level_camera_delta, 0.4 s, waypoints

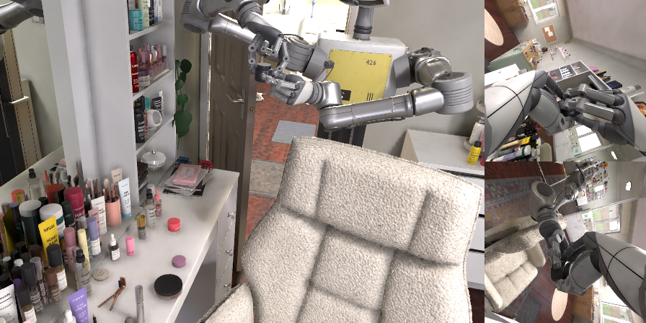R 76 289 1101, -14 81 -57, 97 1 -24, 38, tips 14 22 134, 26 76 135, 7 77 135, -11 44 65. L 80 297 1096, -94 -34 6, 9 -6 99, 23, tips 14 -25 133, 17 -79 135, 7 -49 68, -11 -47 60. Camera 921, 3 45 89, 100 -6 0

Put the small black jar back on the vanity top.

R500500501500500500486t503532491i498483495m499482494r500502496 L500500501500500501499t500501500i500499500m500501501r500500500
